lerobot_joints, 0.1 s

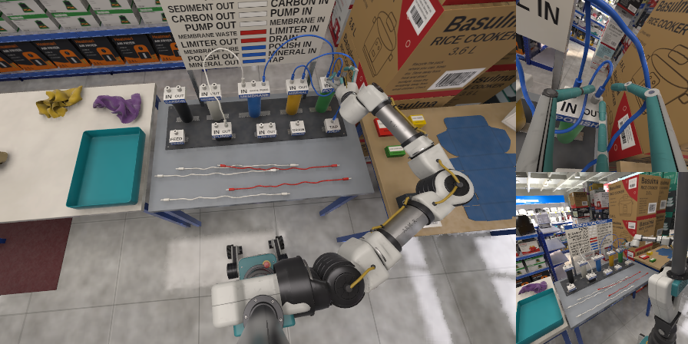R joints 112 68 -104 88 -141 39 -24, 831 -496 1003, 90 -24 -36, -27 -96 -5, 35, tips 0 -22 200, 24 13 200, -19 12 200. Torso joints 244. Base. Camera 153 -18 1741, 35 -5 -93, -16 -99 0
{"j1.pos": 112.1, "j2.pos": 67.7, "j3.pos": -103.8, "j4.pos": 88.1, "j5.pos": -141.2, "j6.pos": 39.3, "j7.pos": -24.2, "grip.pos": 20, "thumb_x.pos": 0.0, "thumb_y.pos": -22.4, "thumb_z.pos": 199.5, "index_x.pos": 23.9, "index_y.pos": 13.4, "index_z.pos": 200.4, "middle_x.pos": -18.7, "middle_y.pos": 12.0, "middle_z.pos": 199.6, "t1.pos": 244.1, "forward.pos": 0.0, "left.pos": 0.0, "turn_left.pos": 0.0}

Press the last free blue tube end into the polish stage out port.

{"j1.pos": 114.6, "j2.pos": 73.7, "j3.pos": -102.1, "j4.pos": 97.9, "j5.pos": -138.0, "j6.pos": 46.0, "j7.pos": -24.8, "grip.pos": 23, "thumb_x.pos": 0.0, "thumb_y.pos": -22.8, "thumb_z.pos": 200.2, "index_x.pos": 23.6, "index_y.pos": 12.4, "index_z.pos": 200.4, "middle_x.pos": -28.7, "middle_y.pos": 13.0, "middle_z.pos": 200.6, "t1.pos": 244.0, "forward.pos": 0.1, "left.pos": 0.0, "turn_left.pos": 0.0}
